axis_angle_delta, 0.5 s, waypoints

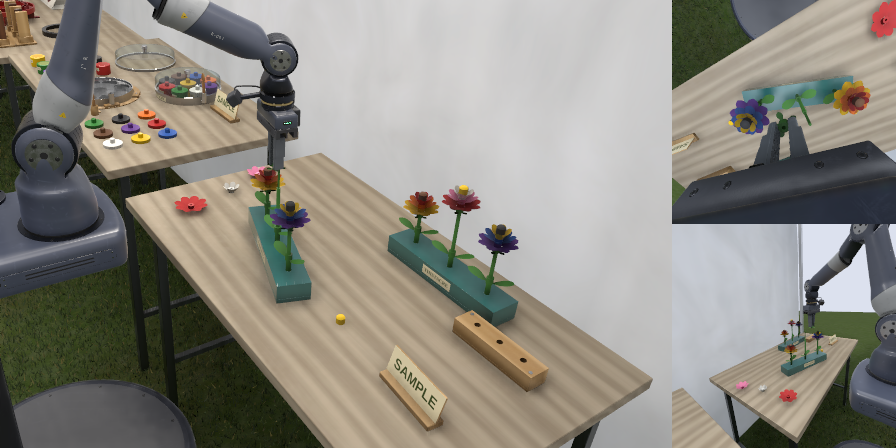R 464 -159 269, 0 0 -100, 15 99 0, 15. Base. Camera -164 -1253 876, 50 70 -51, 83 -55 6

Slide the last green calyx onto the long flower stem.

position: 5.9 2.4 -0.3; rotation: 0.07 0.01 1.00 3.2; gripper: 1.2
base: 0.0 0.0 0.0
